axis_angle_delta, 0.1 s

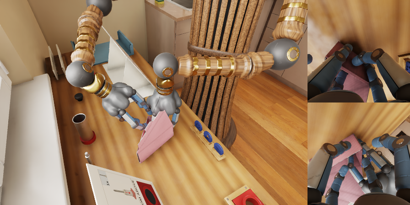R 637 -147 99, -36 50 -79, -46 64 62, 46, tips 0 -39 187, 55 0 179, 0 27 188, -54 0 179. L 596 -72 35, 2 -2 -100, -99 16 -3, 4, tips 0 -8 160, 27 -9 189, 0 -32 180, -32 -2 189. Base. Camera 1064 135 646, -64 -34 -69, -44 90 -4

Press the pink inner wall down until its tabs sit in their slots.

right position: 0.1 0.3 -0.1; rotation: -0.29 0.26 0.92 0.2; gripper: 5.2; thumb: 0.0 0.0 0.0; index: 0.0 0.0 0.0; middle: -0.2 0.5 0.1; ring: 0.0 0.0 0.0
left position: 0.0 -0.1 -0.1; rotation: 0.92 0.39 -0.10 1.2; gripper: 0.6; thumb: 0.0 -0.3 -0.1; index: 0.0 -0.1 0.0; middle: 0.0 -0.4 -0.1; ring: 0.0 0.0 0.0
base: 0.0 0.0 0.0
